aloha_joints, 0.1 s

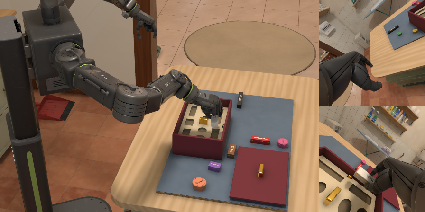R joints 96 74 -112 122 26 -68 99, 527 -353 140, 30 -6 -95, 83 -48 29, 11, tips 13 22 104, 13 54 105, 6 38 53, -8 35 47, -18 35 43. L joints 98 67 -92 131 66 -70 57, 463 198 212, 0 0 -100, -98 22 0, 32, tips 13 -8 104, 12 -70 106, 5 -37 62, -9 -34 55, -18 -33 50. Torso joints 747. Base. Camera -162 -1744 1180, 28 79 -54, 94 -34 -2
[1.711, 1.168, -1.605, 2.285, 1.146, -1.214, 0.986, 0.40, 0.013, -0.008, 0.104, 0.012, -0.070, 0.106, 0.005, -0.037, 0.062, -0.009, -0.034, 0.055, -0.018, -0.033, 0.050, 1.669, 1.299, -1.948, 2.137, 0.446, -1.189, 1.727, 0.14, 0.013, 0.022, 0.104, 0.013, 0.054, 0.105, 0.006, 0.038, 0.053, -0.008, 0.035, 0.047, -0.018, 0.035, 0.043, 0.747, 0.000, 0.000, 0.000]

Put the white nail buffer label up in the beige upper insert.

[1.713, 1.166, -1.604, 2.284, 1.148, -1.216, 0.985, 0.40, 0.012, -0.008, 0.104, 0.012, -0.070, 0.106, 0.005, -0.037, 0.062, -0.009, -0.034, 0.054, -0.017, -0.033, 0.050, 1.662, 1.315, -1.986, 2.133, 0.415, -1.216, 1.787, 0.00, 0.014, 0.033, 0.101, 0.015, 0.043, 0.102, 0.006, 0.038, 0.052, -0.008, 0.034, 0.048, -0.018, 0.035, 0.043, 0.745, 0.000, 0.000, 0.000]
